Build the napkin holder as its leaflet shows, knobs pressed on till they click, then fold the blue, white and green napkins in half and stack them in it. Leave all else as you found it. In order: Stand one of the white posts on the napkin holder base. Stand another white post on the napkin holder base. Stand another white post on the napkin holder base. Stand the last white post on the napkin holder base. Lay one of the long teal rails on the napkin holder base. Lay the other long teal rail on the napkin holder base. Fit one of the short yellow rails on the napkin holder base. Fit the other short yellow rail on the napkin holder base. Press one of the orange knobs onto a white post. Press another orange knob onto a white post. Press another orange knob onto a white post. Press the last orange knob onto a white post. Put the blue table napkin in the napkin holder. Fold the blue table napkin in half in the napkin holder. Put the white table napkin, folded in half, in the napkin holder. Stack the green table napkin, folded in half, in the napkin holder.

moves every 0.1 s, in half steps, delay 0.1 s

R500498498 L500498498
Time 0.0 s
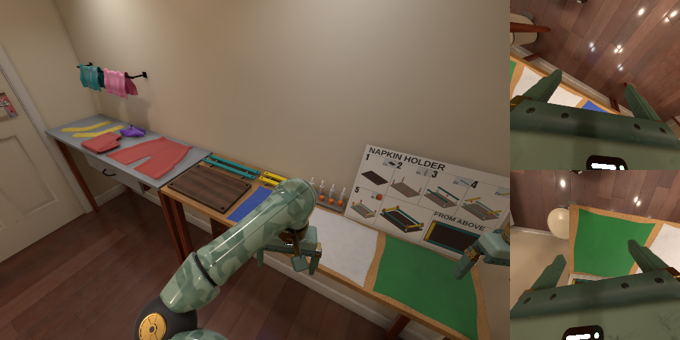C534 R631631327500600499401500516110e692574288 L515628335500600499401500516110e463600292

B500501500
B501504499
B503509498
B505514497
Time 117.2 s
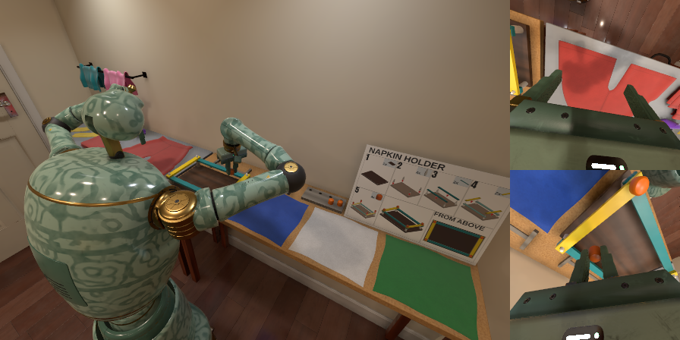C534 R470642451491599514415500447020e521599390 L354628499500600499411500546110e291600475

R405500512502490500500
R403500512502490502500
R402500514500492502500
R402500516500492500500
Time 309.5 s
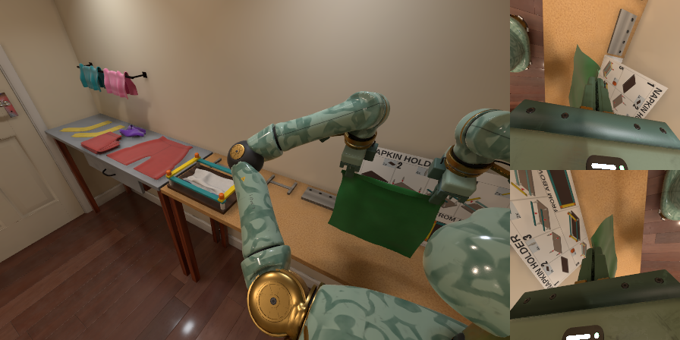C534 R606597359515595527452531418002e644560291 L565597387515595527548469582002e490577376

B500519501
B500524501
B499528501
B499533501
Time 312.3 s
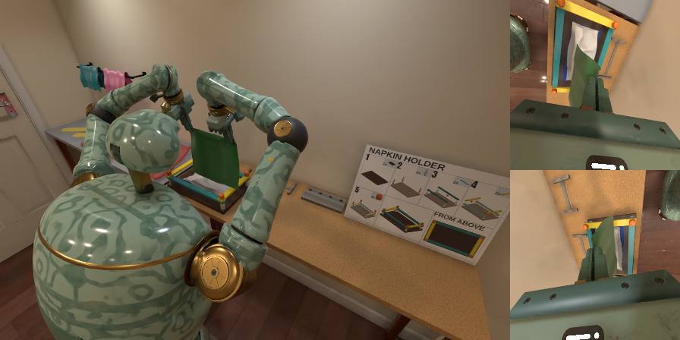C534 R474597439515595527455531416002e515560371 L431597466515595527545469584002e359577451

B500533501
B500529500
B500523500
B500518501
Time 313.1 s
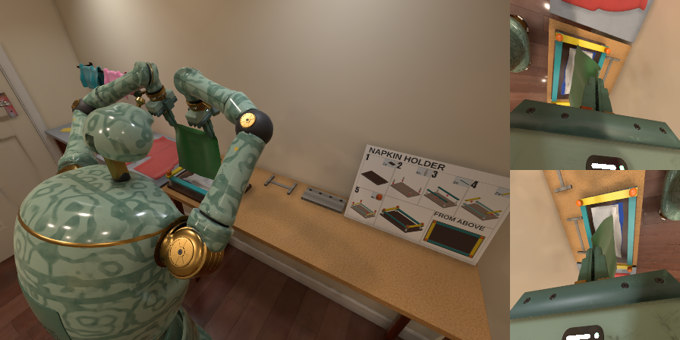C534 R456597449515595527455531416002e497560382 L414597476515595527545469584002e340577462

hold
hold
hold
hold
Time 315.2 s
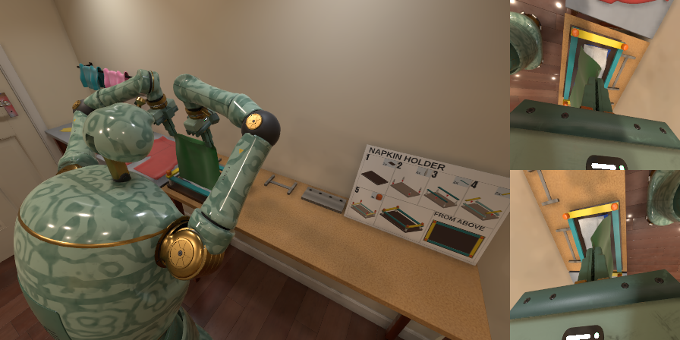C534 R457602438514597519452523415002e500558378 L415603466514597519548477585002e340578462

R499516496498500502500 L498516498498500502500
R498510498498500502500 L498510498
R498506498 L498504498
hold
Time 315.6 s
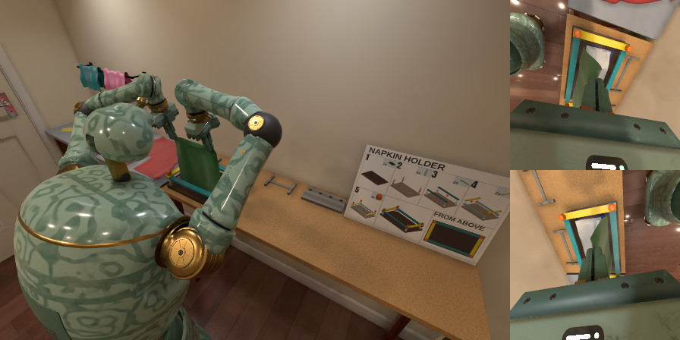C534 R456606437513598517452521415002e501560379 L415607466513598517548479585002e340580463

hold
hold
hold
hold
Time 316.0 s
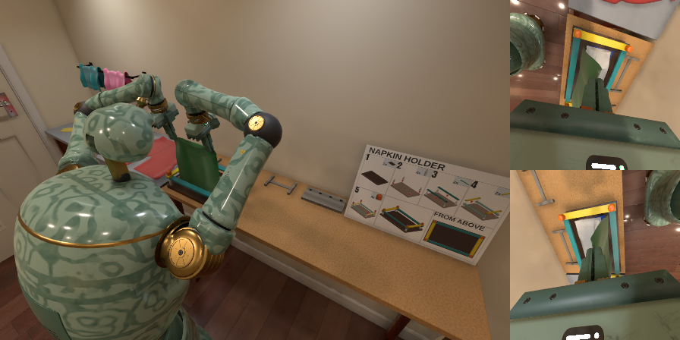C534 R456606437513598517452521415002e502560379 L415607466513598517548479585002e340580463

hold
hold
R500500500 L500500498
R500504500 L500504500
R502508502 L502508502
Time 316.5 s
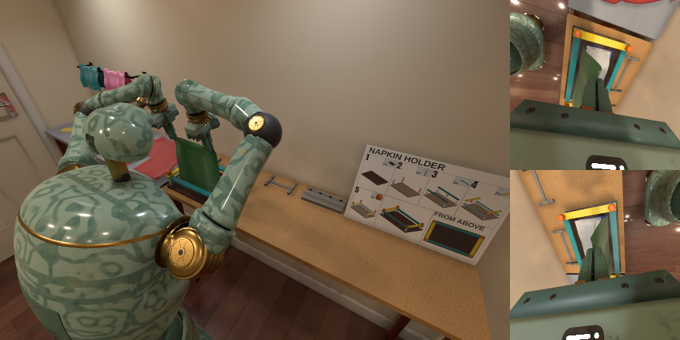C534 R456606437513598517452521415002e502560379 L415607466513598517548479585002e340580463

R501510504 L501510504
R501510504 L501510504
R502510502 L500510502
R502508500 L502508500
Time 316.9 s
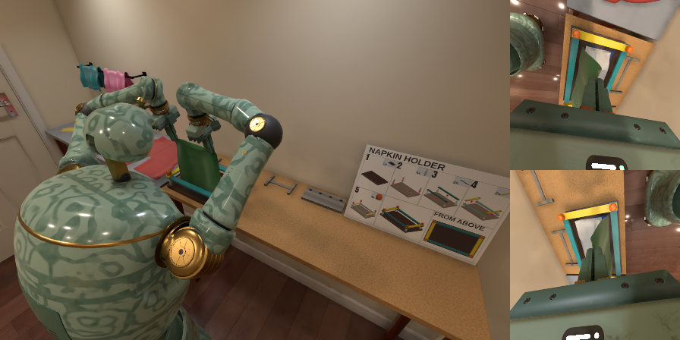C534 R457609438513598517452521415002e502561380 L415610467513598517548479585002e340581464

R503506505 L505506505
R506506511 L507506509498500502500
R508508515498500502500 L506508513
R510508516 L508508513
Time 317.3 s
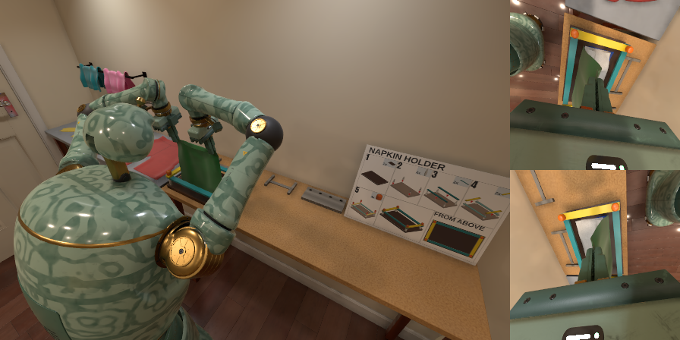C534 R458611440513598516452520415002e503563381 L416612468512598516548480585002e341583464

R510508514 L508508513500500500500
R508510512500500500500 L508508512
R508510513498500502500 L508510512498500502500
R508512513 L508512513
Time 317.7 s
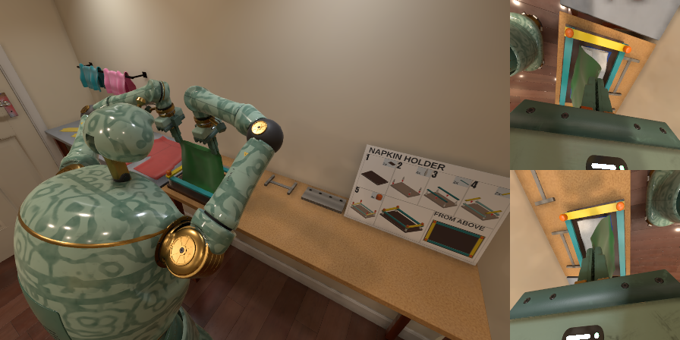C534 R460613443512598515452519414002e503565383 L418614472512598515548481586002e342584466

R508514513 L508514513
R508514513498500502500 L508514513498500500500
R508514513 L508514513498500502500
R510516516498500502500 L508516515498500502500
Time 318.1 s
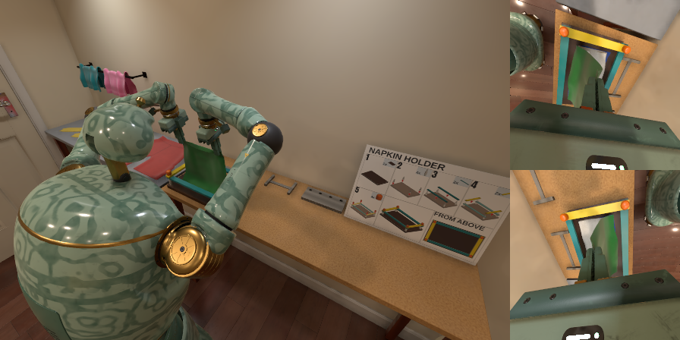C534 R462616447510599513452516414002e503568385 L420618475511599513548483586002e344587467

R510518516498500502500 L510516516498500502500
R510518516498500502500 L510518516498500502500
R510518516498500502500 L510518516498500502500
R508516512498500502500 L508516513
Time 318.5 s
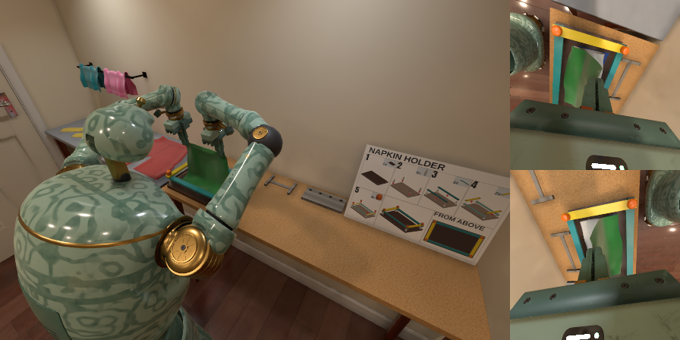C534 R464620451509599511451514414002e503572388 L422622479509599511549486586002e347589468

R505508507 L505508507
L500500500500500500500
L498498498
hold
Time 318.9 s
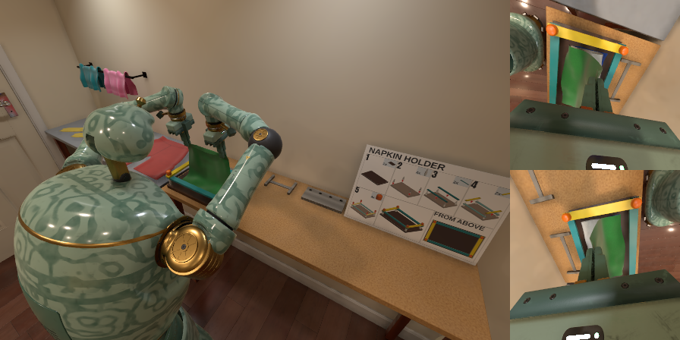C534 R465622452508599510451513414002e504574389 L423624480509599510549487586002e348591469

hold
hold
hold
hold
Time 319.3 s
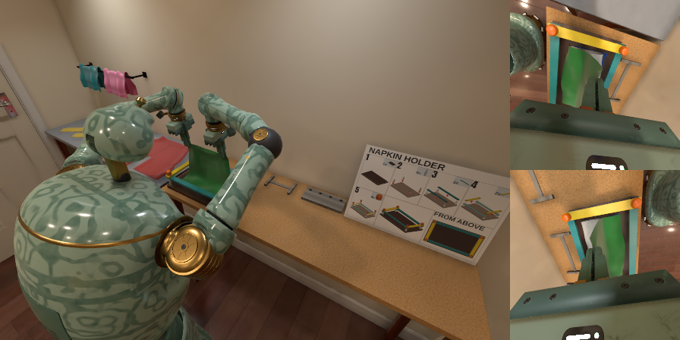C534 R465622452508599510451513414002e504574389 L423624480509599510549487586002e348591469

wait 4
R500500502 L502498502
R503502507498500500500 L505500507498500502500
R506506511 L508502513
R508508515498500502500 L510504516
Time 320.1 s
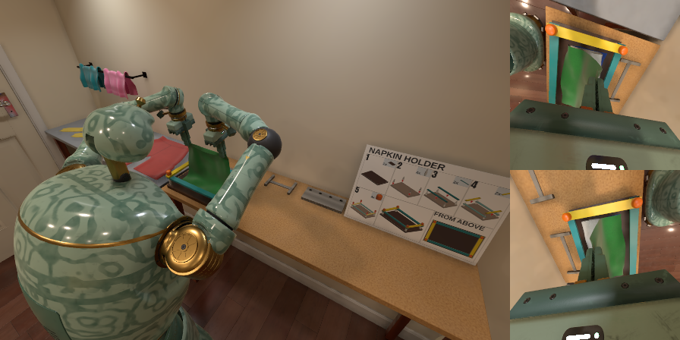C534 R465623453508599509451512414002e503575390 L424624481508599509549488586002e349591469

R508508515 L511504516500500500500
R508510513 L511504516498500500500
R508512513498500502500 L510506516
R508510513 L508506515498500502500
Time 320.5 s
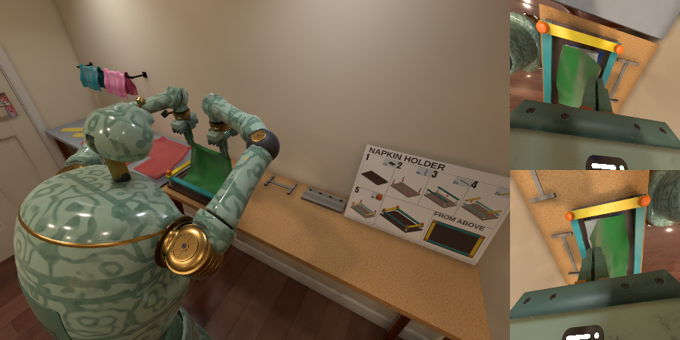C534 R467624456508599508451511414002e502577392 L426625484508599508549489586002e352592469

R508510513498500502500 L508508513
R508512512498500502500 L508508512498500502500
R506512511498500502500 L508510513498500502500
R506512511498500502500 L508512513498500502500
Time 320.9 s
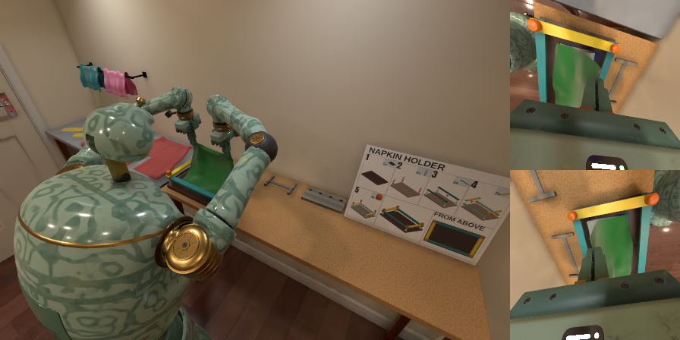C534 R469628460506600506451508413002e501580394 L428627488506600506549491587002e356593470

R508514512498500502500 L506514511498500502500
R508514512498500502500 L506514511498500502500
R506514511498500502500 L506516511498500502500
R506514511498500502500 L507516509496500501500
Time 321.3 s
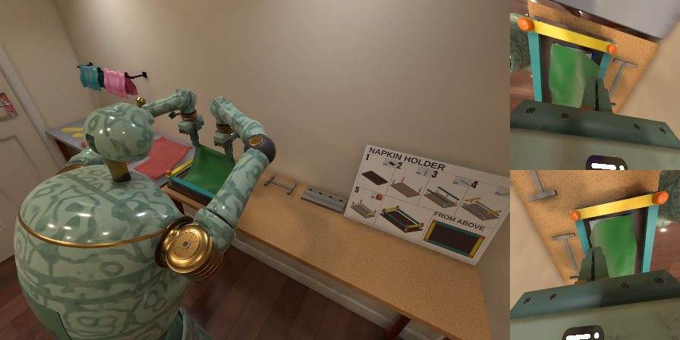C534 R471631462505600503451505413002e500583396 L429630491505600504549494587002e359595470

R505512509 L505514507
R501508504498500500500 L501510504
L500504500
R500500500
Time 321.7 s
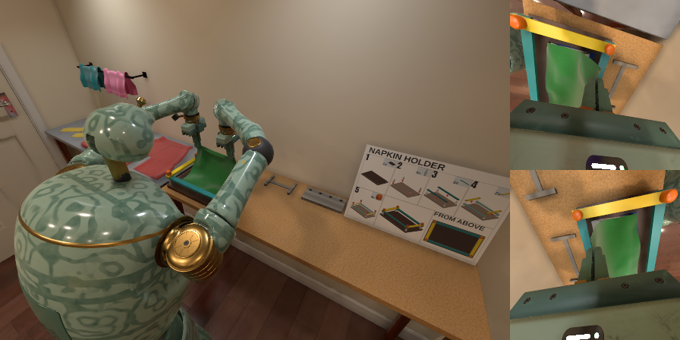C534 R472634464504600502451504413002e499586398 L431634493504600502549496587002e360597471

hold
L500498498500502502500
hold
L500498500500500500500
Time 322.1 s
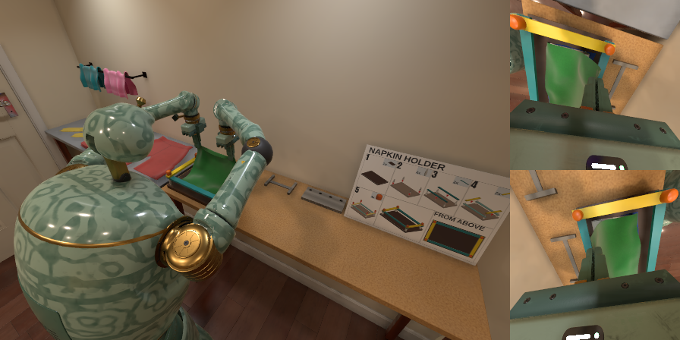C534 R472634465504600501451503413002e498586398 L431634493504600502550496587002e361597471

hold
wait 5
L500498500
R500498500 L503498505
R502500502 L507498507
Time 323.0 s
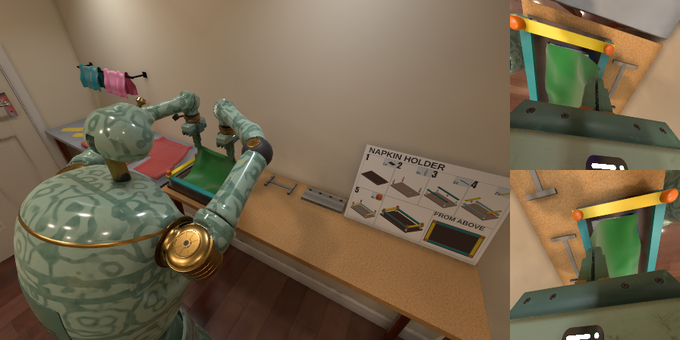C534 R472634465504600501451503413002e498586398 L431634494504600502550497587002e361597471

L509498510e514508500
R502500502 L508498512
L506498511
R502500502 L508498512
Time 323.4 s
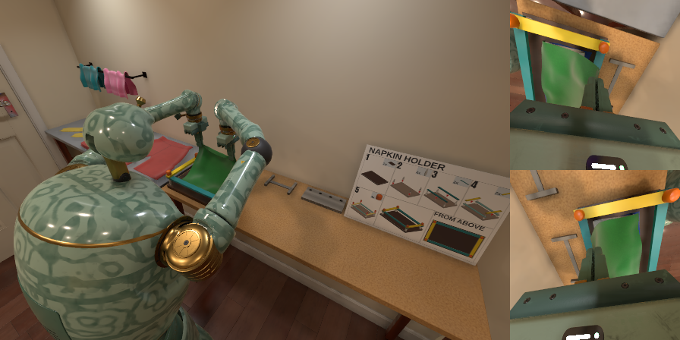C534 R472634466504600501451503413002e498586398 L433634496504600502550497587002e364598471

L508498512
R502498502 L508498512
R502498502 L508498512
L507498509
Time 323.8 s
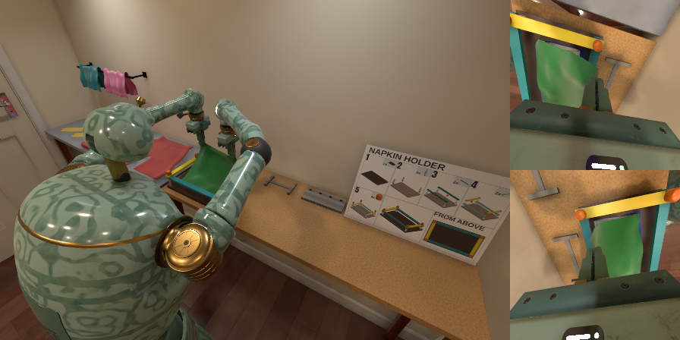C534 R473634466504600501451503413002e497586399 L435634499504600502550497587002e367598471

R500500500 L503498505
L500498502
hold
hold
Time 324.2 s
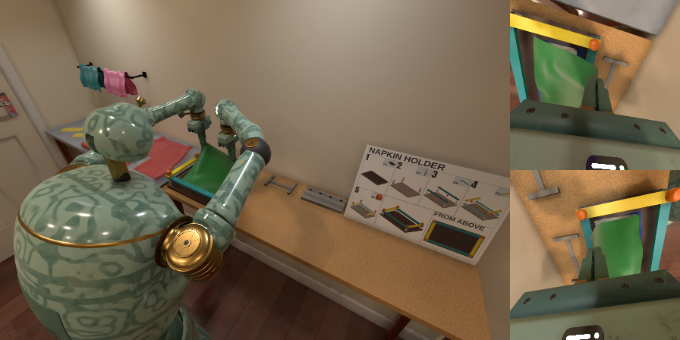C534 R473635467504600501451503413002e497587399 L435634500504600502550497587002e369598471

hold
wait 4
R498500498 L496502497
R498504498 L495504493
R498506498 L491506490498500500500
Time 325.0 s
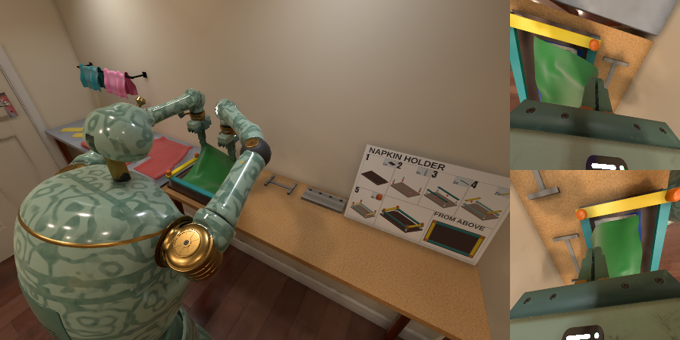C534 R473635467504600501451503413002e497587399 L435634500504600502550497587002e368598471

R498508498500500502500 L489510490498500502500
R498508498498500502500 L492512488498500502500
R498510498 L492510488
R498510498 L492510488498500502500
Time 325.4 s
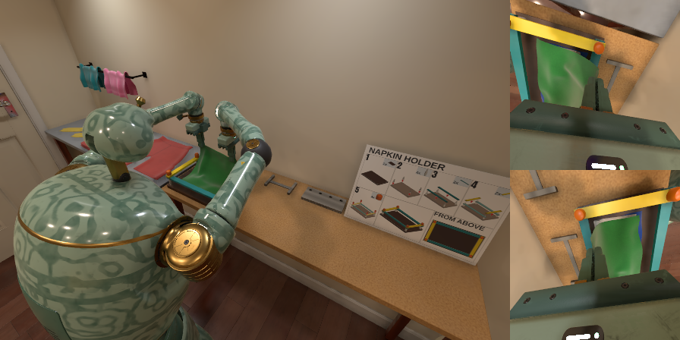C534 R473636466503600501451503413002e498588399 L433636499503600501550498587002e366599471

R498508498500502502500 L492510488
R498508498 L492512488
R498508498498500500500 L492512488498500500500
R496508497 L492512488
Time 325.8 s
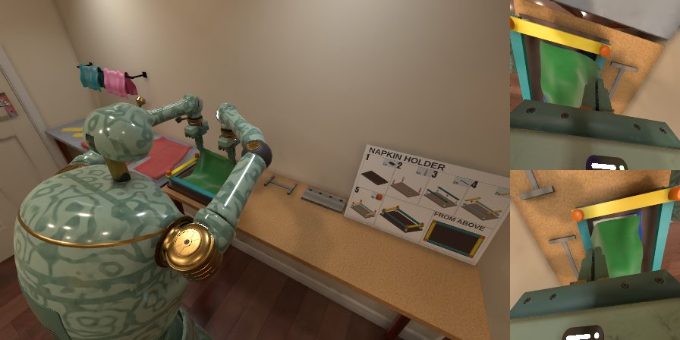C534 R472639466502600500450501413002e498589399 L432639496502600500550499587002e363601471

R496508497 L494510489
R499506496500500502500 L495508491498500502500
R501504496 L497506493
hold
